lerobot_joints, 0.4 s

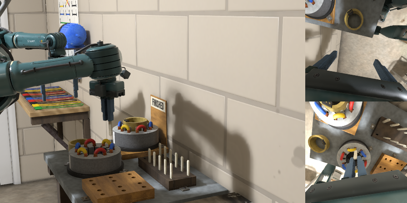R joints 99 20 -94 96 97 -88 -140, 442 -31 1018, 1 0 -100, 58 -82 0, 9. L joints 118 68 -108 128 -78 90 -32, 348 269 1047, 2 1 -100, -100 0 -2, 110. Torso joints 417. Base. Camera -1 -1438 1367, 39 90 -20, 92 -40 -2
{"right_j1.pos": 98.6, "right_j2.pos": 20.0, "right_j3.pos": -94.4, "right_j4.pos": 95.8, "right_j5.pos": 97.4, "right_j6.pos": -87.6, "right_j7.pos": -139.8, "right_grip.pos": 8, "left_j1.pos": 118.1, "left_j2.pos": 68.5, "left_j3.pos": -108.1, "left_j4.pos": 127.9, "left_j5.pos": -78.1, "left_j6.pos": 90.3, "left_j7.pos": -32.1, "left_grip.pos": 100, "t1.pos": 417.0, "forward.pos": 0.0, "left.pos": 0.0, "turn_left.pos": 0.0}

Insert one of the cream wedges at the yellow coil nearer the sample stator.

{"right_j1.pos": 97.9, "right_j2.pos": 17.8, "right_j3.pos": -94.7, "right_j4.pos": 98.9, "right_j5.pos": 97.2, "right_j6.pos": -86.6, "right_j7.pos": -144.5, "right_grip.pos": 0, "left_j1.pos": 118.1, "left_j2.pos": 68.4, "left_j3.pos": -108.1, "left_j4.pos": 127.9, "left_j5.pos": -78.1, "left_j6.pos": 90.3, "left_j7.pos": -32.1, "left_grip.pos": 100, "t1.pos": 417.0, "forward.pos": 0.0, "left.pos": 0.1, "turn_left.pos": 0.0}
